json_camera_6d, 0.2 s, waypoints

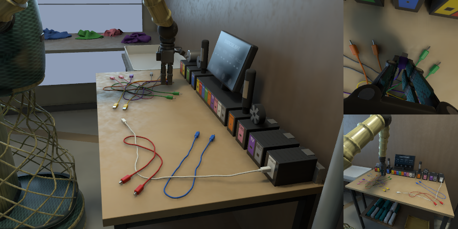R -25 -160 1432, -3 90 43, 8 43 -90, 19. Base. Camera 523, 2 -90 -43
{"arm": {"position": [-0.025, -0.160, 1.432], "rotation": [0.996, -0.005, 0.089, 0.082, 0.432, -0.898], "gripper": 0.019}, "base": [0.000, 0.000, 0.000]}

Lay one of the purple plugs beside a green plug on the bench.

{"arm": {"position": [-0.020, -0.133, 1.437], "rotation": [0.996, -0.011, 0.088, 0.084, 0.430, -0.899], "gripper": 0.000}, "base": [0.000, 0.000, 0.000]}
